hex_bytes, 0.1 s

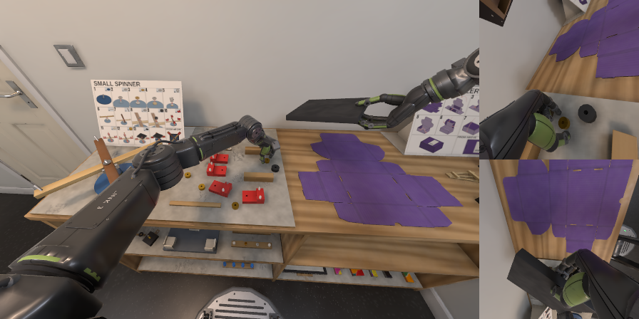R 366 228 458, -72 26 64, 19 97 -17, 13, tips 15 31 124, 22 59 125, 5 59 125, -13 59 121, -27 60 109. L 120 482 512, 0 100 0, -74 0 -67, 21, tips 15 -22 125, 15 -72 126, 6 -43 74, -10 -40 66, -22 -39 60. Base. Head 3 44. Camera 514, 0 69 72, 100 0 0

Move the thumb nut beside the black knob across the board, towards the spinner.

800800800800800800FFF80080080080080080080080080080080080080080080080080281B800800800C7F800800800800800800800800800800800800800800800800800800800800
